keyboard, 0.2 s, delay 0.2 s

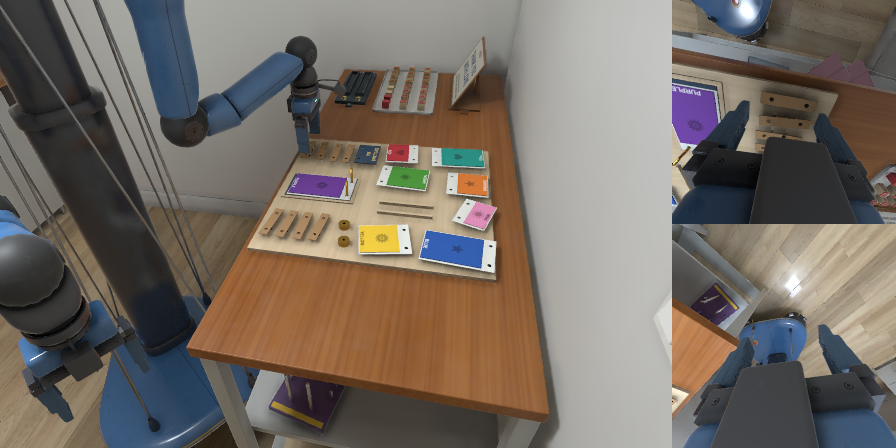R -343 536 320, 0 100 0, -75 0 -66, 94. L -97 570 1043, 0 100 0, 23 0 97, 94. Base. Camera 626, -3 64 77, 100 5 0

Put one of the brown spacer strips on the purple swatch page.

L> f3 w1
